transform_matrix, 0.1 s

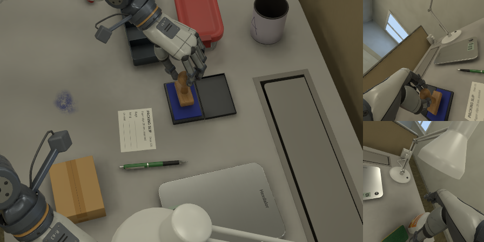R 509 9 236, 0 0 -100, 100 0 0, 96, tips 15 -12 123, 21 106 124, 4 106 125, -13 107 122, -28 104 102. L 377 475 94, 26 1 -96, -96 -4 -26, 23, tips 16 -26 124, 21 -64 125, 3 -65 126, -12 -58 122, -28 -60 109. Camera 783 -170 1103, -29 46 -84, 84 55 1
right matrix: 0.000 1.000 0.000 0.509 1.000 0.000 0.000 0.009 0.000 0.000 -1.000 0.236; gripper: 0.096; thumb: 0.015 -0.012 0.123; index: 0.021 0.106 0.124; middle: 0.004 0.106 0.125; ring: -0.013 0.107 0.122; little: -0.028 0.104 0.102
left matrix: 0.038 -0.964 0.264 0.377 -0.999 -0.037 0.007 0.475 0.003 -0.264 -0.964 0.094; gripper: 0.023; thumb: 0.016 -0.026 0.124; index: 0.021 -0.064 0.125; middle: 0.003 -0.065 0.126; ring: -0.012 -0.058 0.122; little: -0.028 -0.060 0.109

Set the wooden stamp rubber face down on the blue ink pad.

left matrix: 0.038 -0.964 0.264 0.377 -0.999 -0.038 0.007 0.475 0.003 -0.264 -0.964 0.089; gripper: 0.008; thumb: 0.017 -0.041 0.121; index: 0.021 -0.056 0.123; middle: 0.004 -0.058 0.124; ring: -0.012 -0.059 0.122; little: -0.027 -0.061 0.109
